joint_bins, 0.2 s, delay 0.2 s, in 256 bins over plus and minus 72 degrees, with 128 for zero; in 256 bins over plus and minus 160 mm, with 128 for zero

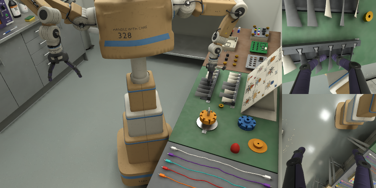R joints -16 131 21 132 -61 28 63, 272 -385 1167, 0 0 -100, 0 100 0, 126, tips 0 -74 146, 0 74 147. L joints 41 88 -140 113 21 -17 -127, 54 459 835, 19 -12 -97, 84 -50 22, 13, tips 0 16 146, 0 -14 147. Torso joints 640. Base. Camera 1265 -62 1809, -77 4 -63, 11 99 -8

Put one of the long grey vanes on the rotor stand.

129 128 128 128 128 129 128 255 128 128 128 128 128 128 122 125 134 125 128 128 129 28 128 128 128 128 128 128 127 128 128 128
